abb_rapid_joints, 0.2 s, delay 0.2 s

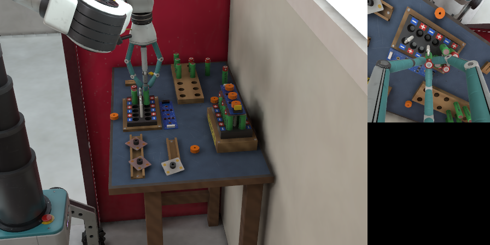R joints 70 30 -96 117 66 -84 0, 451 -20 96, 0 0 -100, 2 100 0, 14, tips 0 -12 199, 11 7 199, -12 7 199. Torso joints 455. Camera 410 -1320 804, 10 83 -55, 99 -12 -1
MoveAbsJ [69.6,30.2,-95.9,117.0,66.4,-84.0,-0.1], vmax, fine, tool0;
g_MoveTo 13.7;
Set_thumb [0.0,-12.4,199.4];
Set_index [11.2,6.6,199.3];
Set_middle [-12.3,7.3,199.3];
Set_torso [454.8];

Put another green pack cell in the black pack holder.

MoveAbsJ [68.7,29.8,-96.6,115.9,65.3,-83.2,-0.4], vmax, fine, tool0;
g_MoveTo 0.0;
Set_thumb [0.0,-6.1,197.6];
Set_index [0.4,1.5,195.8];
Set_middle [-1.4,1.5,195.4];
